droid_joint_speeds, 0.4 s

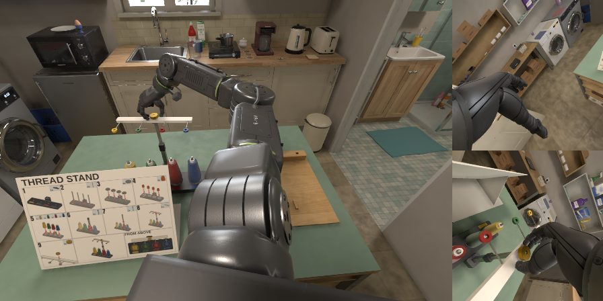R joints -21 82 29 65 103 -62 -63, 428 -673 311, 10 -24 -97, 91 41 0, 34, tips 13 16 105, 20 63 106, 5 63 105, -8 34 54, -18 33 50. L joints -19 138 54 114 109 -71 60, 447 157 581, 0 0 -100, -100 0 0, 81, tips 13 10 103, 18 -89 104, 3 -90 105, -11 -90 102, -24 -88 86. Torso joints 928. Base. Head -80 42. Camera 67 -85 725, 13 -73 -67, -98 -17 0

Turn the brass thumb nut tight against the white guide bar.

[-0.47, 0.53, -0.52, -0.45, 1.51, -0.02, -1.37, 0.58, 0.000, 0.000, 0.000, 0.000, 0.000, 0.000, 0.000, 0.000, 0.000, 0.000, -0.003, 0.001, 0.000, 0.000, 0.000, 0.00, 0.00, 0.00, 0.01, 0.00, 0.00, 0.00, 0.00, 0.000, 0.000, 0.000, 0.000, 0.000, 0.000, 0.000, 0.000, 0.000, 0.000, 0.000, 0.000, 0.000, 0.000, 0.000, 0.002, 0.000, 0.000, 0.000, 0.00, 0.00]
